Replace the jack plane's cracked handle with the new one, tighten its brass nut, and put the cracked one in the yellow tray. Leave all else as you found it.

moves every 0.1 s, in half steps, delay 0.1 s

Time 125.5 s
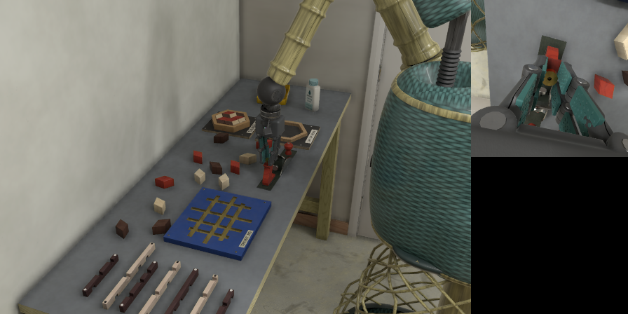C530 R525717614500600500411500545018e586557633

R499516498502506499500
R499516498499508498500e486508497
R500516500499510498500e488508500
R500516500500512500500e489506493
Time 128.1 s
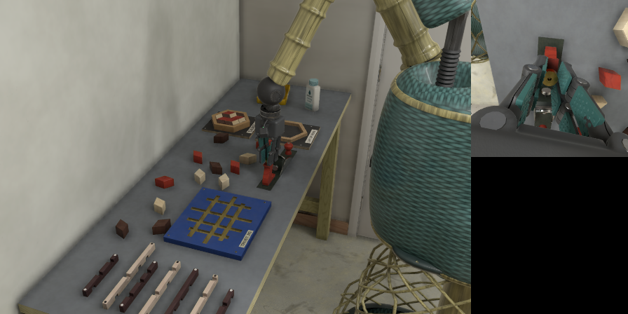C530 R525717614500600500419500558018e586557630

R500480500
R502456499
R503430498e557472517
R507414496e572468520
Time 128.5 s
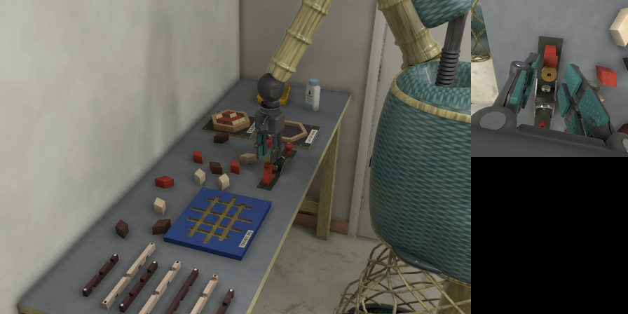C530 R525713614500600500418500558038e590554631

R518412494e580466513
R524418490e580470509
R523438488e561478505
R519462493e539488503
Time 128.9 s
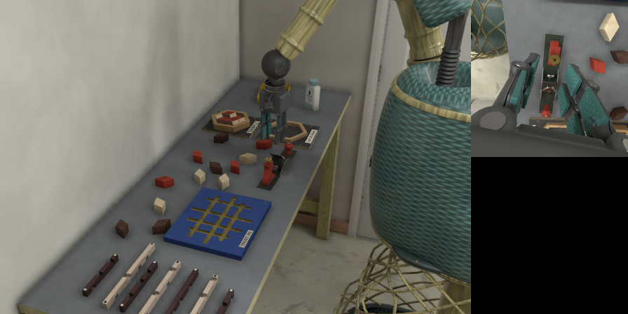C530 R528694613499600500418499558038e607547634

R510484497
hold
hold
hold
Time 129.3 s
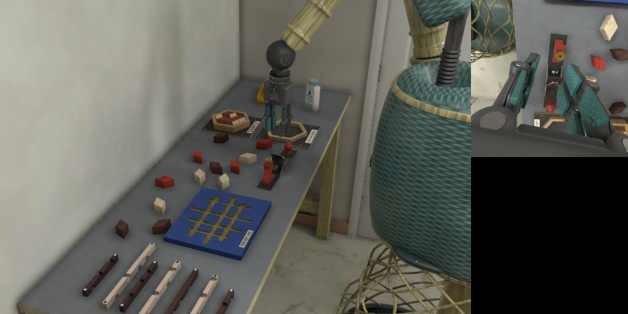C530 R531689612500600500418500558038e613545634

R500500500
hold
hold
hold
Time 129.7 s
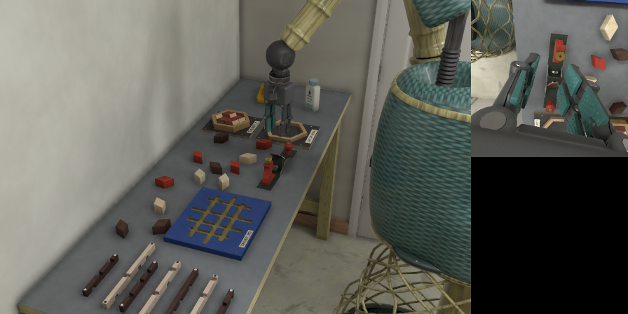C530 R531689612500600500418500558038e613545634

hold
hold
hold
hold
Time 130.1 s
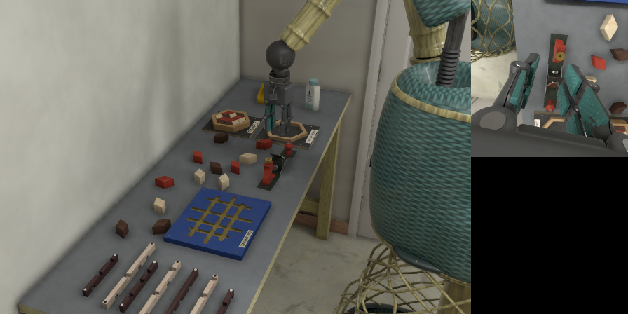C530 R531689612500600500418500558038e613545634

done
